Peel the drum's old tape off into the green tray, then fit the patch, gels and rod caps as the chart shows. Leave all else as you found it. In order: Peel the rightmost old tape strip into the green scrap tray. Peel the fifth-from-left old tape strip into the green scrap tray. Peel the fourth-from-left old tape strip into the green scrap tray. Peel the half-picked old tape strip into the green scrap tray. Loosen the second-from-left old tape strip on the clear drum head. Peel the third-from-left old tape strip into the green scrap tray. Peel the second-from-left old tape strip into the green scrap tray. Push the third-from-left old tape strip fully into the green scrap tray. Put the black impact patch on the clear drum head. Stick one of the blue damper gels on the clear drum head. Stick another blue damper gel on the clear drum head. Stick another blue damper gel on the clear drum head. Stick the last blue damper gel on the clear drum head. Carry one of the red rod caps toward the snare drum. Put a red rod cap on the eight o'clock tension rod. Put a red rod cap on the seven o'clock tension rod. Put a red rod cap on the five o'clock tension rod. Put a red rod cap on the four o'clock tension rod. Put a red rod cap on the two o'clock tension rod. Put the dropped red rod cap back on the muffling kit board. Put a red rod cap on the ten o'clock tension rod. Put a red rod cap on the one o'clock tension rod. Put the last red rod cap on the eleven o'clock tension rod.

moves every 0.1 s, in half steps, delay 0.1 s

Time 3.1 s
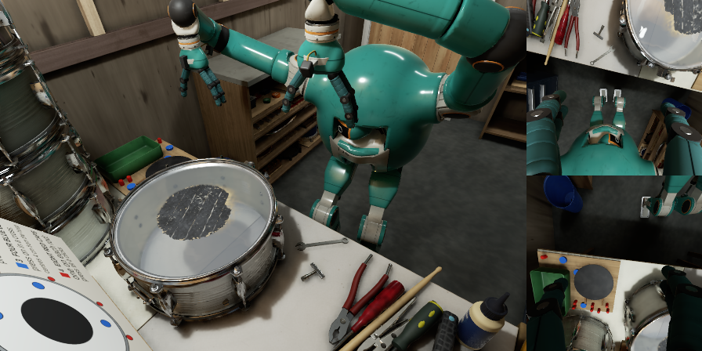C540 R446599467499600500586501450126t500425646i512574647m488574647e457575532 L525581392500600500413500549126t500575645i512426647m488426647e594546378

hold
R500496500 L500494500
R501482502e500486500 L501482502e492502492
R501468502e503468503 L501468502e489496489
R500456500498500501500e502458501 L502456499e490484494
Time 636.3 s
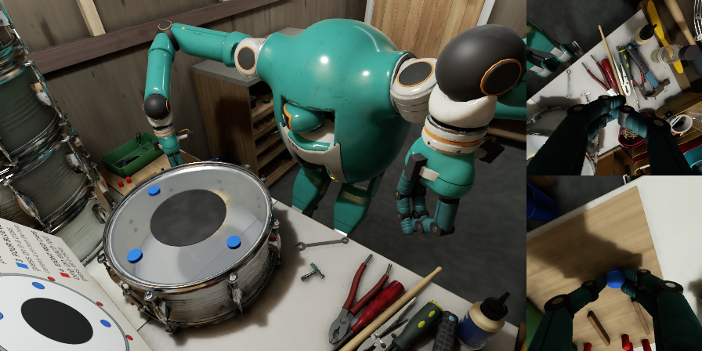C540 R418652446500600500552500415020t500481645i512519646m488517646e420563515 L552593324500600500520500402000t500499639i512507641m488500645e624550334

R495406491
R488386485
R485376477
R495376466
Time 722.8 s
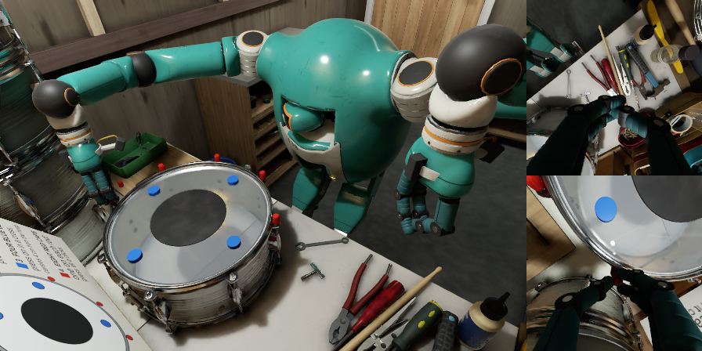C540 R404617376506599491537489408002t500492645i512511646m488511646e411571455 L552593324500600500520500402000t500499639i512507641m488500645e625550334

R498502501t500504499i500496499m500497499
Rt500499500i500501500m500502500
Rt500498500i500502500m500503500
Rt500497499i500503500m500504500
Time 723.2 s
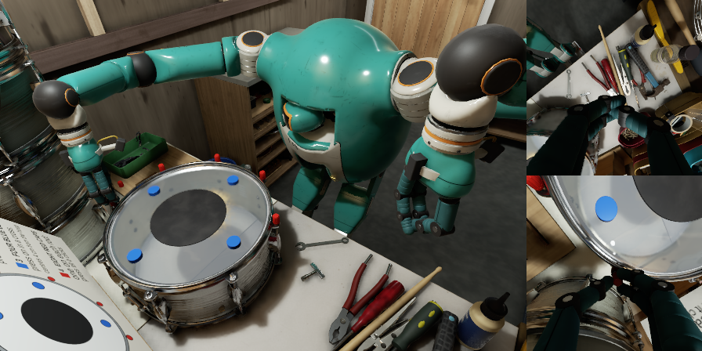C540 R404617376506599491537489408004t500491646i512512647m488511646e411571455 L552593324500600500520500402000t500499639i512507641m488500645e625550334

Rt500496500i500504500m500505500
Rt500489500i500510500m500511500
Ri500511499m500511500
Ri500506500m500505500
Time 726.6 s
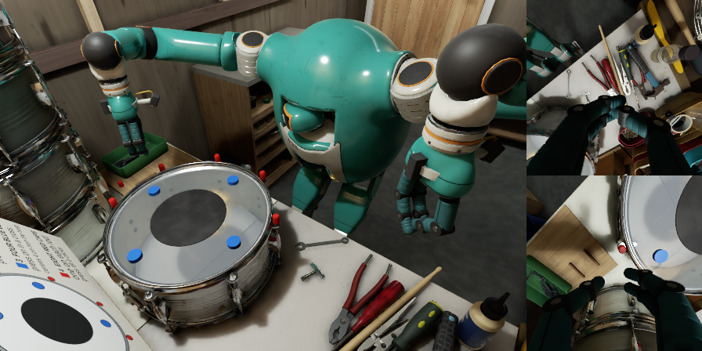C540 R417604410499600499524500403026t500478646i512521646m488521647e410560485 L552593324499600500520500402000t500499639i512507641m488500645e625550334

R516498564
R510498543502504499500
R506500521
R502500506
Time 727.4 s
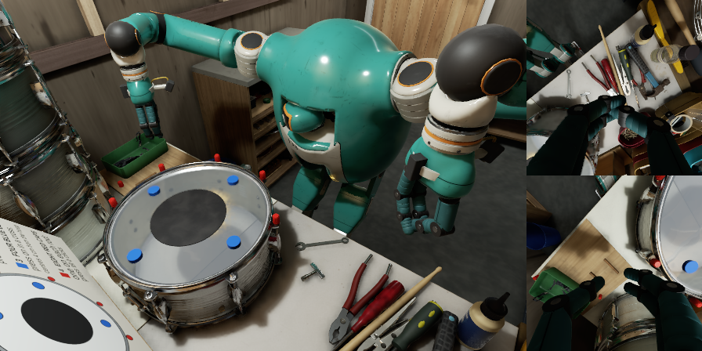C540 R421604426500600500520500402026t500478646i512521646m488521647e415555500 L552593324500600500520500402000t500499639i512507641m488500645e624550334

B497489500
B495482500
B494476500
B493471500
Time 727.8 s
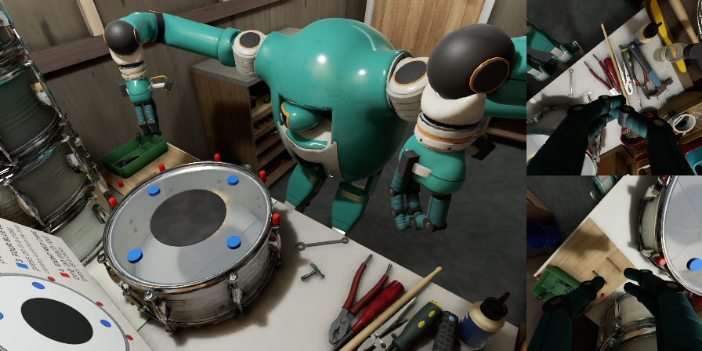C540 R419604429500600500520500402026t500478646i512521646m488521647e413555504 L550593328499600500520500402000t500499639i512507641m488500645e622550338

B492468500
B492468500
B492469500
B493471500
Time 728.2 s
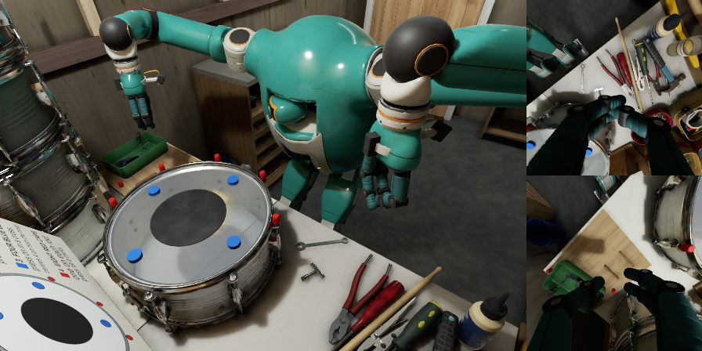C540 R410604441500600500520500402026t500478646i512521646m488521647e405555515 L542593339500600500520500402000t500499639i512507641m488500645e614550349

B494475500
B495482500
B497489500
B498495500
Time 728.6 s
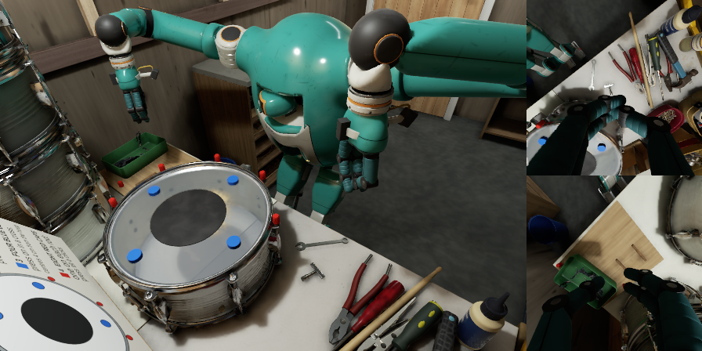C540 R404604451500600500520500402026t500478646i512521646m488521647e398555525 L535593349500600500520500402000t500499639i512507641m488500645e608550359

B494499500
B484501500
B472501500
B460500500
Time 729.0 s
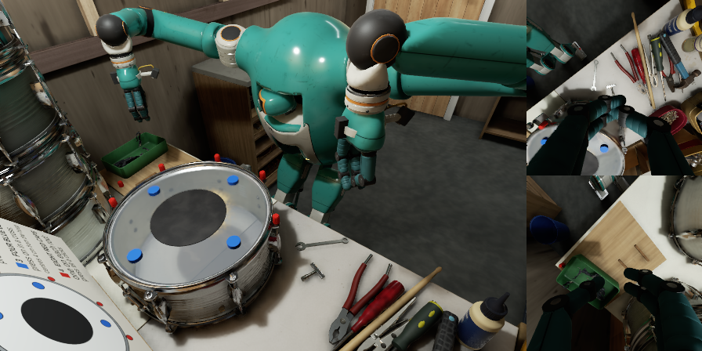C540 R405604453500600501520501402026t500478646i512521646m488521647e400555528 L536594351500600500520500402000t500499639i512507641m488500645e609550362

B451499500
B444499500
B439500500
B436500501
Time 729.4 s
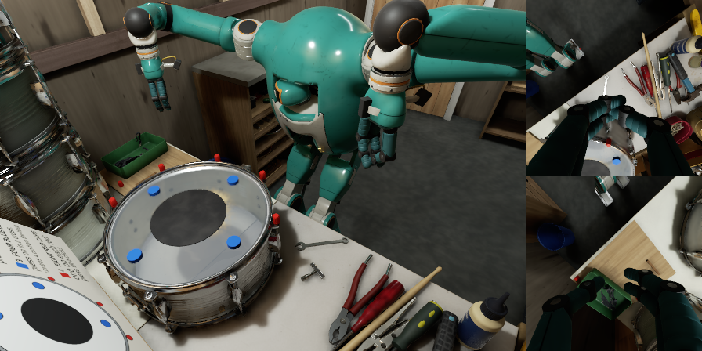C540 R418604469500600500520500402026t500478646i512521646m488521647e413555543 L550593367500600500520500402000t500499639i512507641m488500645e622550377

B436500501
B438500500
B441500500
B447500500
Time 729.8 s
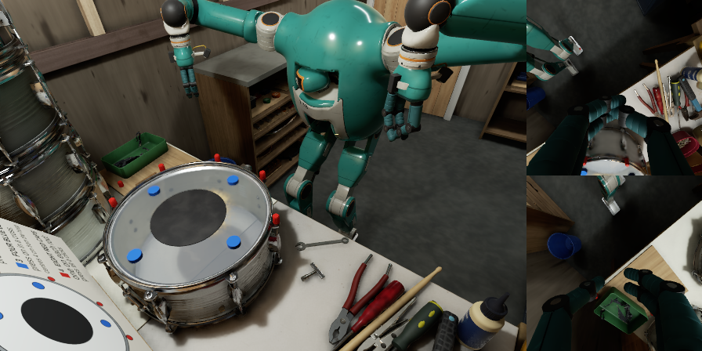C540 R437604490500600500520500402026t500478646i512521646m488521647e431555564 L569593389500600500520500402000t500499639i512507641m488500645e641550399

B455500500
B465500500
B476500500
B488500500
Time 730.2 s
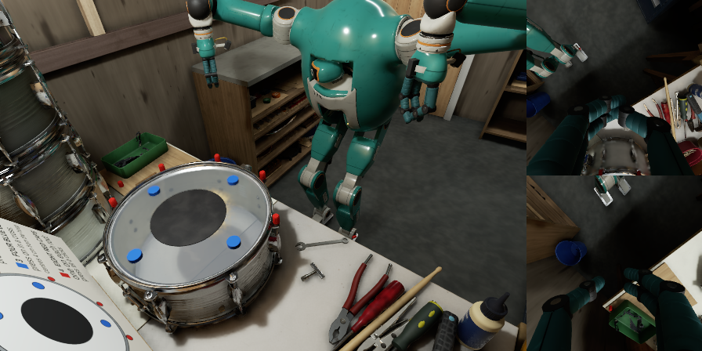C540 R452603507500600500520500402026t500478646i512521646m488521647e446555582 L583593406499600499520500402000t500499639i512507641m488500645e656550416

hold
hold
hold
hold
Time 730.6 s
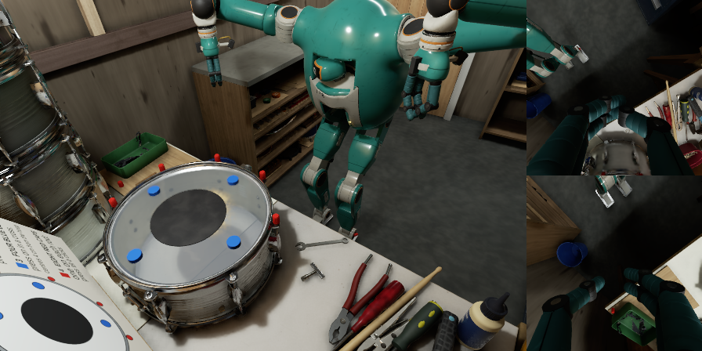C540 R452604508500600500520500402026t500478646i512521646m488521647e447555582 L584593406500600500520500402000t500499639i512507641m488500645e656550416

hold
hold
hold
hold
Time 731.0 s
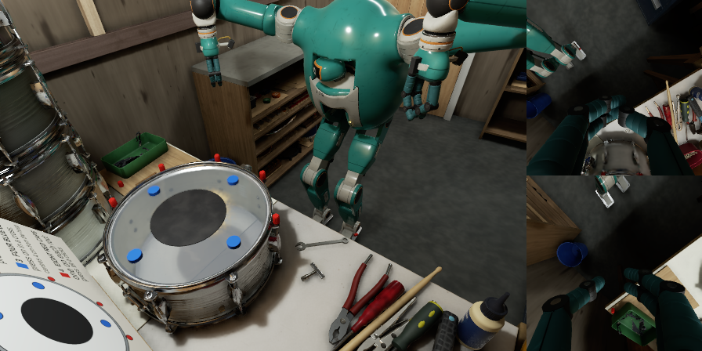C540 R452604508500600500520500402026t500478646i512521646m488521647e447555582 L584593406500600500520500402000t500499639i512507641m488500645e656550416

hold
Le499508496
hold
Le498518492
Le497522490
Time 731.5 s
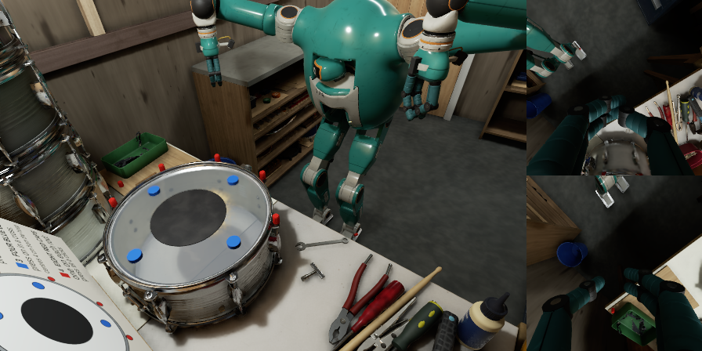C540 R452604508500600500520500402026t500478646i512521646m488521647e447555582 L584593406500600500520500402000t500499639i512507641m488500645e656551416

Le495524489
Le495524489
Le492532486
R501504498 L506504500e497532490
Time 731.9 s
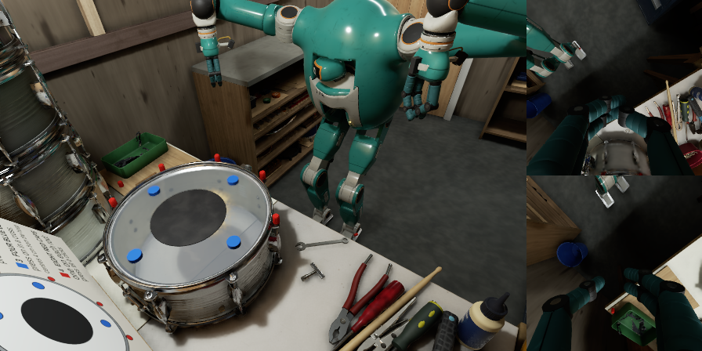C540 R453604508500600500520500402026t500478646i512521646m488521647e447555582 L584593406500600500520500402000t500499639i512507641m488500645e655556414

R511520493500502500500 L519516503500502500500e516524506
R517534487 L533526506500504500500e528534513
R522544482500504500500 L543534507502506499500e525566508
R525552479500506500500 L549540505502508499500e523586508
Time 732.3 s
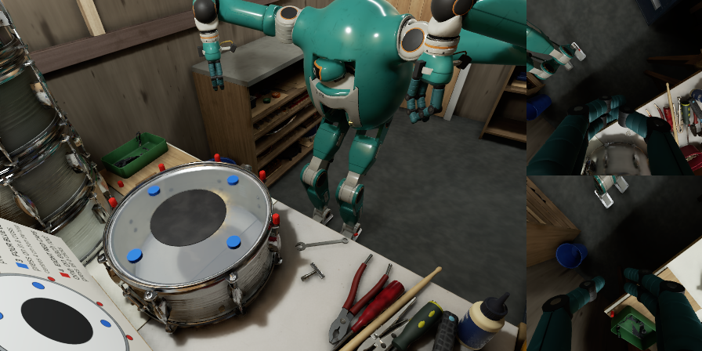C540 R454608506500600500519500402026t500478646i512521646m488521647e446557581 L587596407499600499518500402000t500499639i512507641m488500645e658563414

R527558476500506500500 L554544506500508500500e531580521
R530566475500504500500 L562548508499510498500e546564537
R536572472500506500500 L569552510499510498500e556550553
R539580469500508500500 L574560513499512498500e562552566
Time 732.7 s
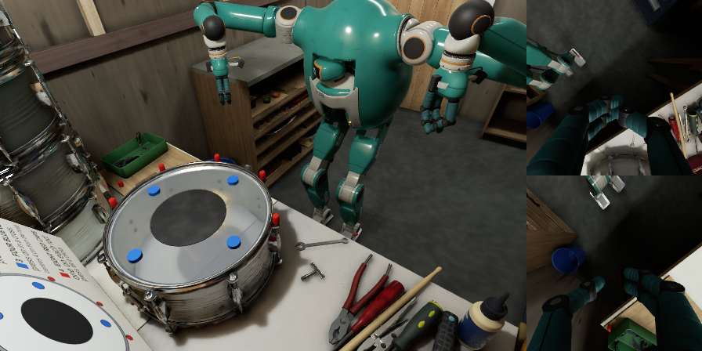C540 R460620501500600501515501401026t500478646i512521646m488521647e443563574 L599606408499600500511500401000t500499639i512507641m488500645e666581419

R540586466500508500500 L578566514499512498500e561556577
R540586466498506501500 L576574519501514498500e554560583
R539580469498506501500 L570578522501516498500e547562589
R531562477500506500500 L563580526499518498500e538556591
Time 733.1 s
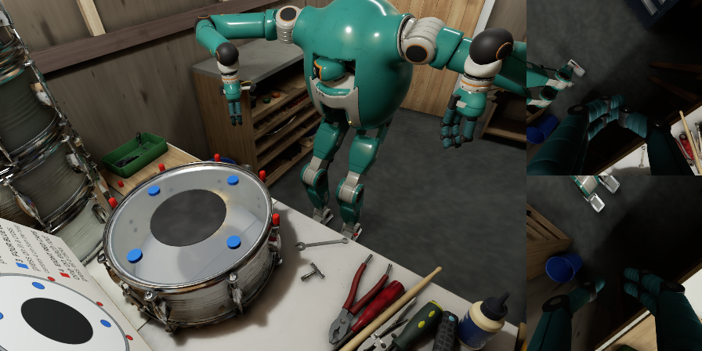C540 R469639494500600500510500400026t500478646i512521646m488521647e441574563 L615620411499600500501500400000t500499639i512507641m488500645e679594435

R522542483 L556584530499522496500
R512522491 L549588534501524496500
L544590538501526498500
L540590539500526500500
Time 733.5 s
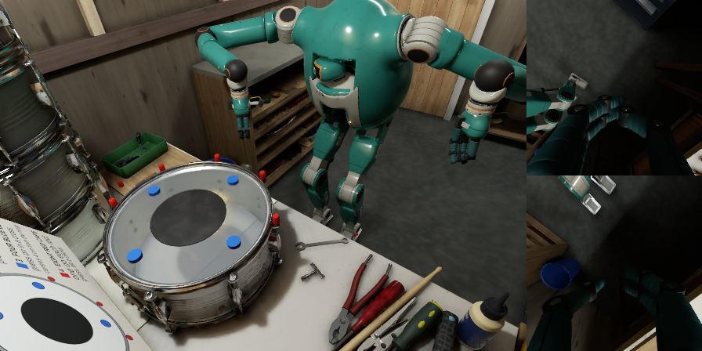C540 R475649490500600501507501400026t500478646i512521646m488521647e441582556 L628638417500600500485500401000t500499639i512507641m488500645e687606456

L540592539500526500500
L540592539499524498500
L540590539499524498500
L538592539500526500500
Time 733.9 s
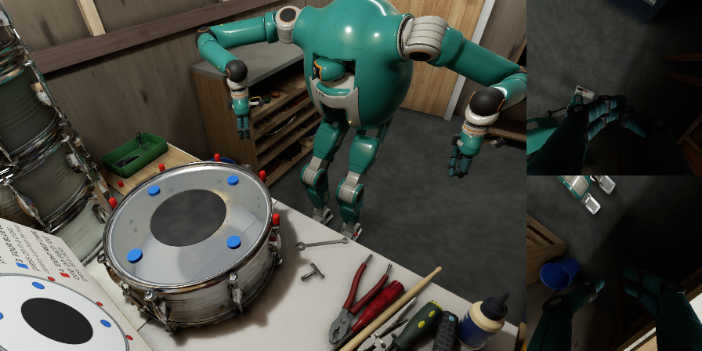C540 R475649490500600500507500400026t500478646i512521646m488521647e441581556 L636659426500600500466500406000t500499639i512507641m488500645e690609477

L538590539500526500500
L537586537500524500500
L534580534500522500500e500488539
L526564526500518500500e502488522
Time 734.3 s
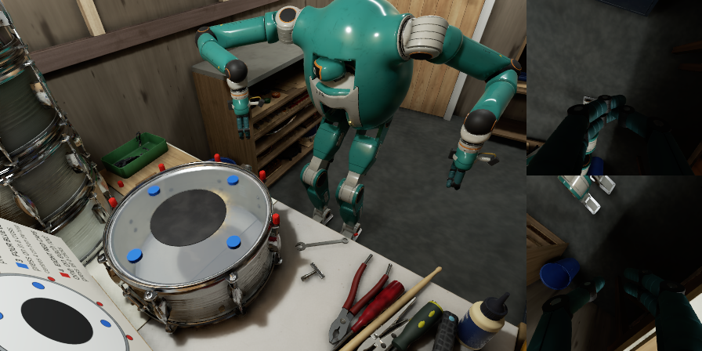C540 R475649490500600500507500400026t500478646i512521646m488521647e441581556 L644678434500600500449500414000t500499639i512507641m488500645e691608492

L517544518500512500500
R500502500 L511522509499506498500
hold
L500500500500500500500
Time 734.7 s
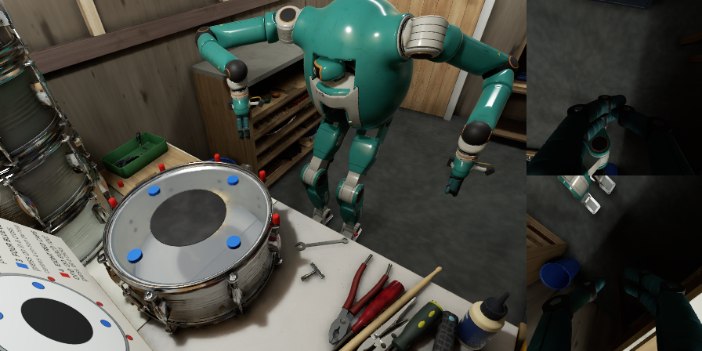C540 R475649490500600500507500400026t500478646i512521646m488521647e441581556 L648689438500600500441500419000t500499639i512507641m488500645e691607495

hold
L500500500
R500504500 L501502502
R501512502e498518501 L501510502e501504496
R501520502e496532501 L502518501502500499500e502508493
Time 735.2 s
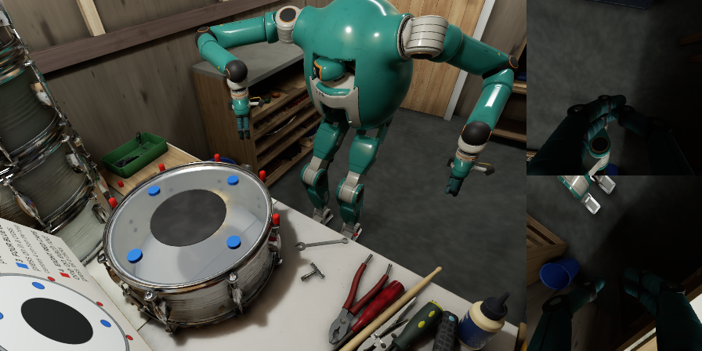C540 R475649490500600500507500400026t500478646i512521646m488521647e440583556 L648689438500600500441500419000t500499639i512507641m488500645e691607495

R501524502e496540499 L500522500e500514494
R500528500500502500500e496542499 L500526500e499518496
R500536500e495550497 L500534500e499524496
R498540501500500500500e495554497 L500540500e499528496
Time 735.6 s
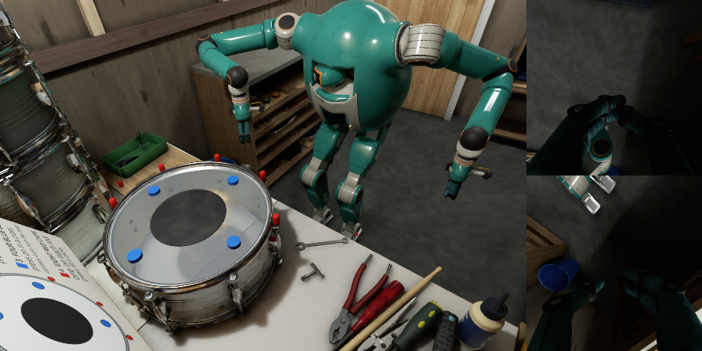C540 R475655490501600501507501400026t500478646i512521646m488521647e440590556 L649694439500600501441501419000t500499639i512507641m488500645e691609494

R498544501e495558497 L500544500e497534497
R500550500e497560497 L500550500e497538497
R500556500e497562497 L499556498e495542495
R500552500e497558497 L499552498e495542495
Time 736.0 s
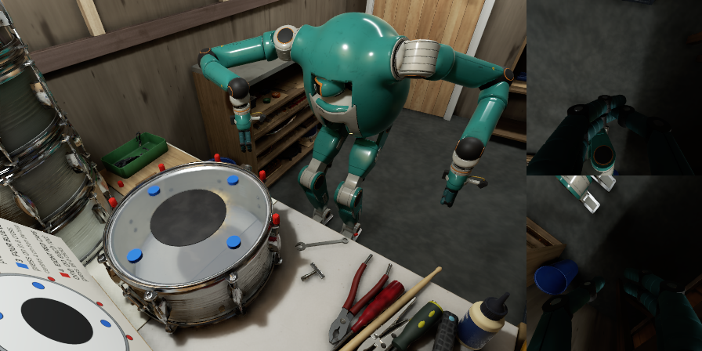C540 R475665490501600501507501400026t500478646i512521646m488521647e439603556 L649704439500600501441501419000t500499639i512507641m488500645e690617494

R500546500e497554497 L500546500e495538497
R499544498e497552497 L500544500e498536499
R500544500e497550497 L500544500e497536497
R500542500e497548497 L500544500e497536497
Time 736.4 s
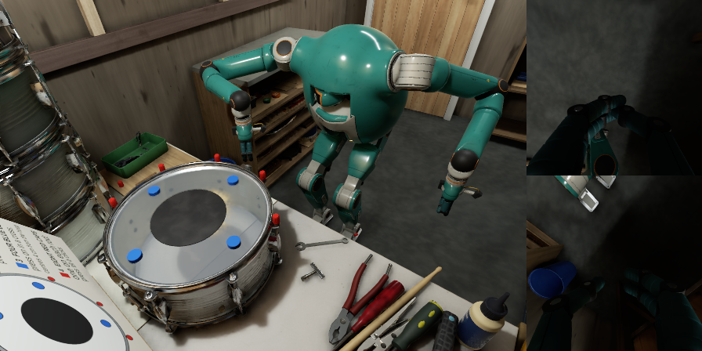C540 R475676490501600501507500400026t500478646i512521646m488521647e438615556 L649715439500600501441501419000t500499639i512507641m488500645e690626493

R499542498e497550497 L500544500e496536499
R499544498e497550497 L500544500e496538499
R500546500e497550497 L500544500e495538497
R500546500e497550497 L499546498e495538497
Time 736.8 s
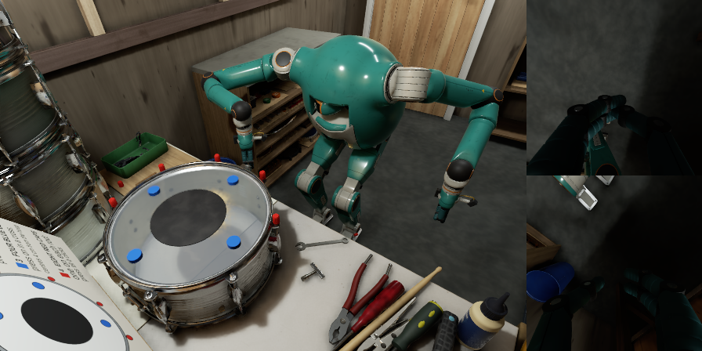C540 R475686490501600500507500400026t500478646i512521646m488521647e437626555 L649725439500600501441501419000t500499639i512507641m488500645e689634492

R500544500e497548497 L499542498499500498500e495536497
R500540500e497546497 L500538500e495532497
R500540500e495544497 L501538502e496530499
R500540500e495546495 L500540500e496532499
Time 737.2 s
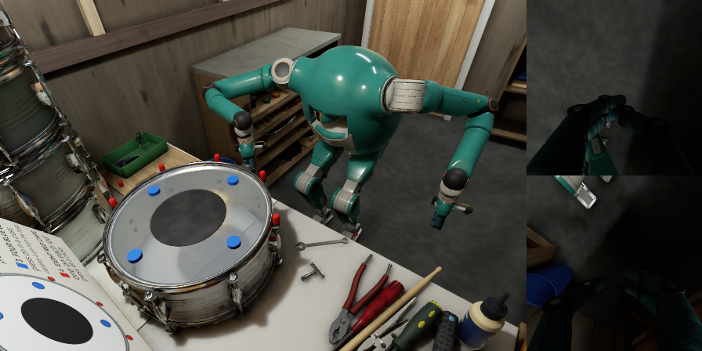C540 R475695490501600500507500400026t500478646i512521646m488521647e437637555 L649734438501600501441501419000t500499639i512507641m488500645e688642492

R500542500e495550495 L500542500e494534500
R500546500e495552495 L500546500e494536500
R498546501e494552493 L500546500e493536498
R498546501e494552493 L500546500e493536498
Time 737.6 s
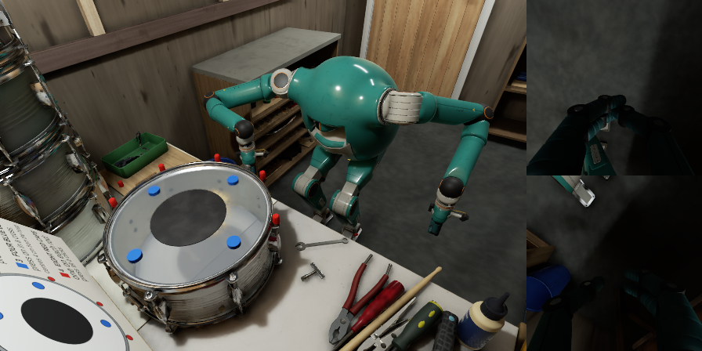C540 R475705490501600500507500400026t500478646i512521646m488521647e435648554 L649744438501600501441501419000t500499639i512507641m488500645e686649491

R500546500e493554491 L500546500e492536500
R500544500e493554491 L500544500e492536500
R500542500e492552492 L500542500e492534500
R500546500e492554492 L500544500e491536498
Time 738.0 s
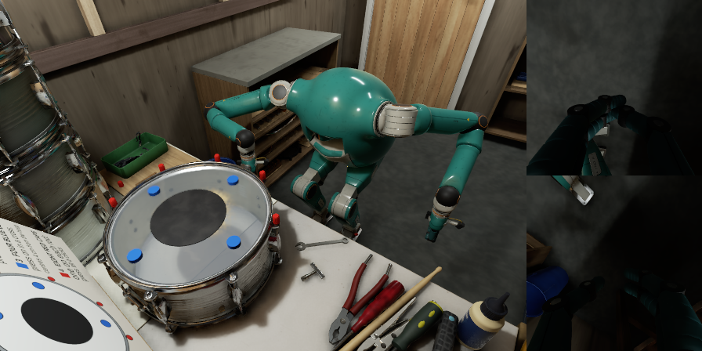C540 R475715490501600500507500400026t500478646i512521646m488521647e434659553 L649754438501600501441501419000t500499639i512507641m488500645e685657491

R499548498e493556489 L500546500e491536498
R499544498e491556490 L499546498e491536498
R500542500e492552492 L499544498e490536501
R500544500e493556491 L498544501e490536501
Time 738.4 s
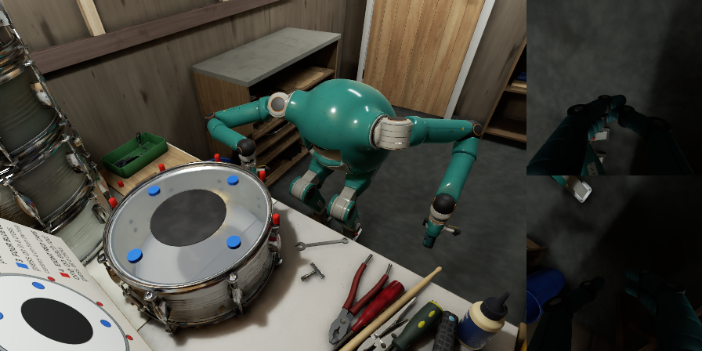C540 R475726490501600500507500400026t500478646i512521646m488521647e431674551 L649765438501600501442501419000t500499639i512507641m488500645e682667491

R502542499501498502500e497572490 L498542501e490534501
R502540499e508598492 L500540500e490532501
R498538501e517612495 L500538500e490532503
R496540501502502499500e512590497 L500538500e490532503
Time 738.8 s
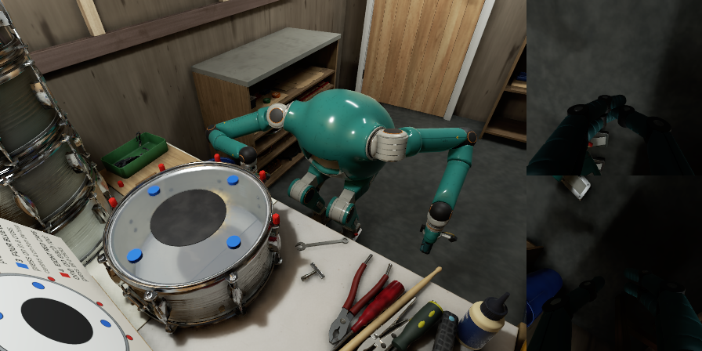C540 R475734489500600500508500400026t500478646i512521646m488521647e431687550 L648773438501600501441501419000t500499639i512507641m488500645e681673491

R498536499e500556494 L500536500498502501500e492530502
R499530498502500499500e495538491 L500532500e492526502
R499522498e494526493 L500524500e494522502
R498514499e497516497 L500516500e497516503
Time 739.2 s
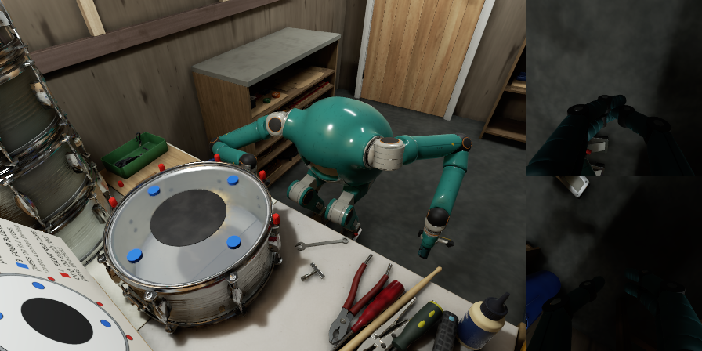C540 R474741489501600501507501400026t500478646i512521646m488521647e433702549 L648781438501600500441500419000t500499639i512507641m488500645e679679491

Re498508499 L502510499e497512503
R500504500 L502506499
hold
hold
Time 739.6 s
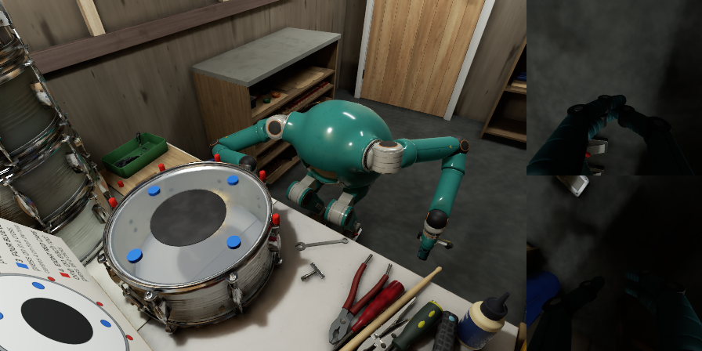C540 R474743489501600501507501400026t500478646i512521646m488521647e432704548 L648783438500600500441500419000t500499639i512507641m488500645e678682492

hold
Lt500510504i500484508m500490504
Lt500526509i500468512m500470509
Lt500560510i500442514m500441508
Lt500570506i500427509m500431498
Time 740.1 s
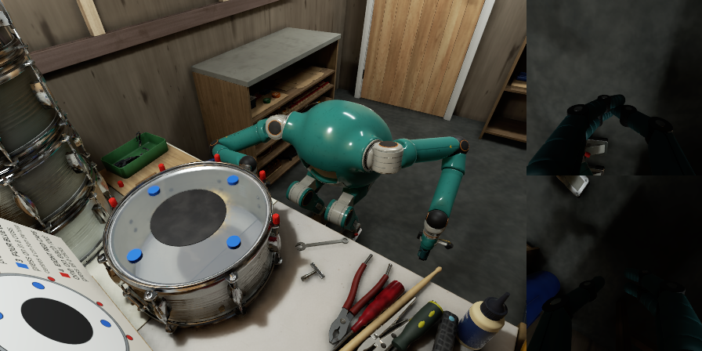C540 R474743489501600501507501400026t500478646i512521646m488521647e432705548 L648784438500600500441500419000t500509644i512499646m488484652e678682492

Lt500554497i500441496
Li500465491
Lt500513495i500483494
Lt500505498i500494498m500497499
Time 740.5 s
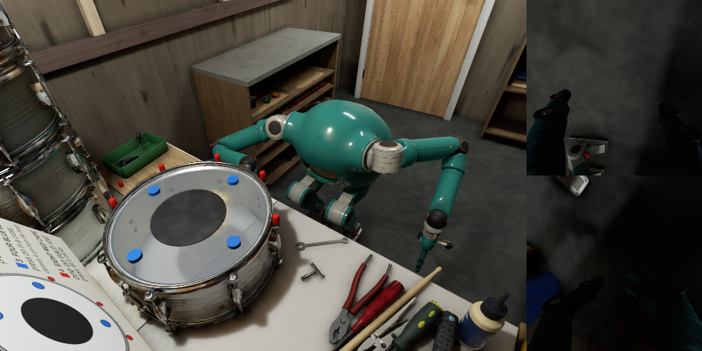C540 R474743489501600501507501400026t500478646i512521646m488521647e432705548 L648784438500600500441500419126t500574646i512428649m488426648e678682492

hold
Lt500499500i500501500m500501500
Li500500499
Li500500499
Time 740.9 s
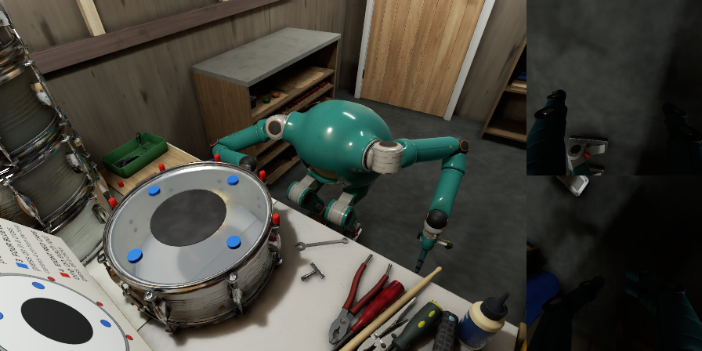C540 R474743489501600501507501400026t500478646i512521646m488521647e432705548 L648784438500600500441500419126t500577645i512425648m488425648e678682492

Li500500499
L497502505503500503500t500493501i500506500m500506500
L490506515507500509500t500487501i500513500m500512500
L479512529510502514500t500487500m500511499
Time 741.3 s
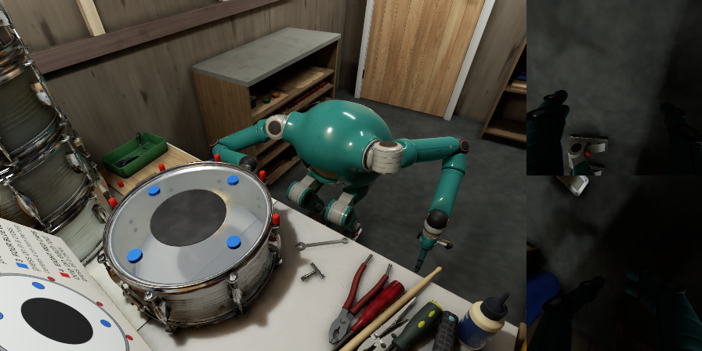C540 R474743489501600501507501400026t500478646i512521646m488521647e432705548 L648784439499600501441500419126t500572646i512429647m488429648e678682492

L468520548517502524500t500490500i500509499m500508499
L456526566524504533500t500493500i500510499m500509499
L445532579530504540500t500495500i500510500m500510500
L437536588533504545500t500495500i500511500m500510500
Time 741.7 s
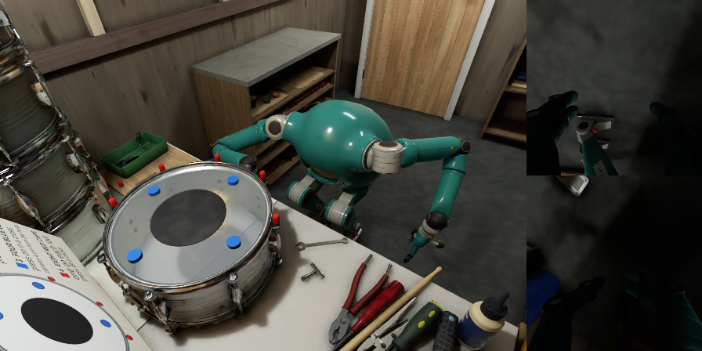C540 R474743489501600501507501400026t500478646i512521646m488521647e432705548 L640788451480597516439500421099t500559646i512444647m488443647e679681491

L436538590534506547500t500494500i500512500m500511500e495544489
L436538590536506546500t500493500i500511500m500511500e488562495
L440536583533504543500t500492500i500512500m500511500
L447532571528504534500t500492500i500512500m500511500
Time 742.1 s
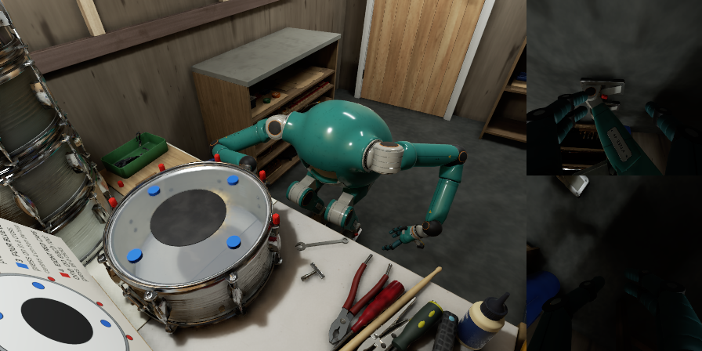C540 R474743489501600501507501400026t500478646i512521646m488521647e432705548 L626796472451577541436500423078t500552646i512457647m488456647e677690489

L459528553518502522500t500492500i500512500m500512500
L467528538511502511500t500492500i500505500m500506500
L469528531505502505500t500492500i500504500m500506500
L472528526t500489500
